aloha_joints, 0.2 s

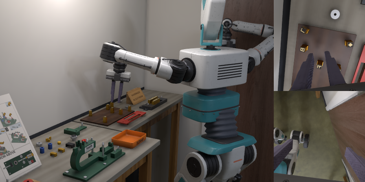R joints 10 115 20 125 -52 98 -140, 281 -340 241, 0 0 -100, 0 -100 0, 128. L joints 114 51 -117 102 -83 79 3, 483 291 73, 8 7 -99, -69 -72 -10, 27. Torso joints 333. Base. Camera -1238 1365 632, 79 -56 -24, -57 -82 2
[1.989, 0.899, -2.049, 1.784, -1.454, 1.376, 0.060, 0.21, 0.171, 2.004, 0.350, 2.186, -0.910, 1.712, -2.435, 1.00, 0.333, 0.000, 0.000, 0.000]

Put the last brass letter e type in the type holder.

[2.003, 1.017, -2.066, 1.752, -1.498, 1.412, -0.009, 0.21, 0.170, 2.004, 0.350, 2.187, -0.911, 1.712, -2.435, 1.00, 0.333, 0.000, 0.000, 0.000]
